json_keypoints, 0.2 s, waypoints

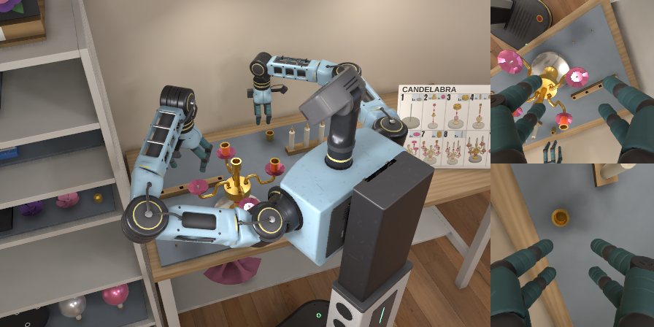R 606 -248 143, -1 0 -100, -81 59 1, 40, tips 18 -28 131, 19 28 131, -19 28 131, -19 -28 131. L 383 220 359, 6 -9 -99, 81 58 0, 65, tips 18 40 131, 19 -41 131, -19 -40 131, -19 40 131. Base. Camera -499 751 1285, 57 -47 -68, -65 -76 -3
{"right": {"points": [607.3, -248.1, 263.5, 630.1, -265.2, 143.1, 581.6, -230.2, 143.8], "thumb": [18.4, -28.1, 131.0], "index": [18.6, 27.9, 130.8], "middle": [-18.6, 27.8, 131.0], "ring": [-18.6, -27.7, 130.9]}, "left": {"points": [376.0, 231.0, 478.8, 417.5, 245.1, 359.3, 348.6, 195.7, 359.6], "thumb": [18.4, 40.5, 130.8], "index": [18.6, -40.6, 131.1], "middle": [-18.6, -40.5, 131.2], "ring": [-18.6, 40.2, 131.1]}, "base": [0.0, 0.0, 0.000]}

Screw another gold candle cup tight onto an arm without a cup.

{"right": {"points": [612.8, -266.5, 226.7, 639.9, -279.2, 106.7, 585.0, -255.0, 106.7], "thumb": [18.4, -28.0, 131.0], "index": [18.6, 28.4, 130.8], "middle": [-18.6, 28.1, 131.5], "ring": [-18.6, -28.1, 131.0]}, "left": {"points": [376.1, 231.3, 478.6, 417.8, 245.5, 359.0, 348.3, 195.7, 359.5], "thumb": [18.8, 40.9, 130.7], "index": [18.6, -41.4, 131.1], "middle": [-18.6, -40.2, 131.2], "ring": [-18.6, 39.9, 131.1]}}
